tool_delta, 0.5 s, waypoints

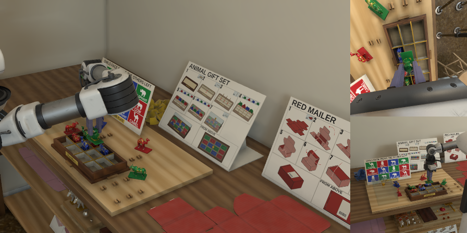R -236 773 1422, 0 100 0, -77 0 -64, 23. Base. Camera 913, 2 44 90, 100 -5 0

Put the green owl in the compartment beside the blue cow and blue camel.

R506512537500500502477 B500500500
